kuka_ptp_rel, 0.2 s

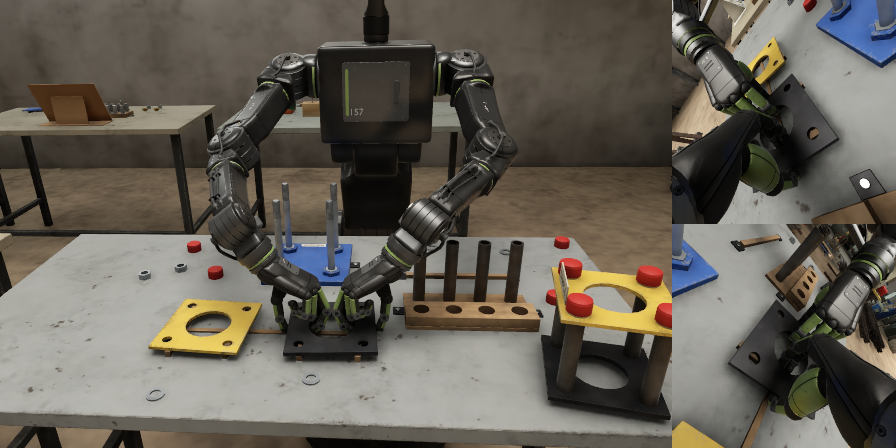R joints 66 19 -66 39 101 -70 -89, 606 -132 820, 11 1 -99, -7 100 0, 39, tips 15 18 125, 24 73 125, 7 72 125, -10 40 66, -21 39 60. L joints 66 7 -72 44 92 -57 -65, 599 -14 819, 12 2 -99, -7 100 1, 38, tips 15 -20 124, 23 -73 125, 6 -72 125, -10 -40 66, -22 -39 60. Torso joints 432. Base. Camera 1400 13 1359, -92 -9 -39, -8 100 -3

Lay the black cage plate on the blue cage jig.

R: GRIP(36.4)
R: SET_thumb({thumb_x 0.0, thumb_y -3.9, thumb_z 0.1})
R: SET_index({index_x -0.1, index_y -2.4, index_z 0.0})
R: SET_middle({middle_x 0.0, middle_y -2.8, middle_z 1.0})
L: GRIP(34.1)
L: SET_thumb({thumb_x 0.0, thumb_y 0.3, thumb_z 0.0})
L: SET_index({index_x 0.0, index_y 2.5, index_z 0.0})
L: SET_middle({middle_x 0.0, middle_y -3.2, middle_z 0.1})
